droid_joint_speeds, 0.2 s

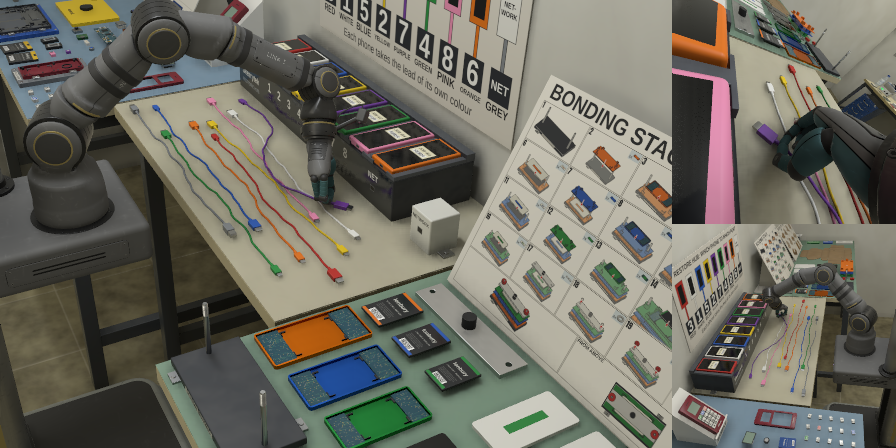R joints 23 39 15 84 -45 76 146, 489 -203 6, 18 -10 -98, -69 -72 -5, 0, tips 15 37 90, 16 46 92, 5 37 59. Torso joints 475. Base. Camera -147 -1376 802, 41 74 -54, 88 -47 2

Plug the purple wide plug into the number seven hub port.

[-0.01, 0.02, -0.01, 0.01, 0.00, -0.02, 0.01, 0.99, 0.000, 0.000, 0.000, 0.000, 0.000, 0.000, 0.000, 0.000, 0.000, 0.000, 0.000, 0.000, 0.00]
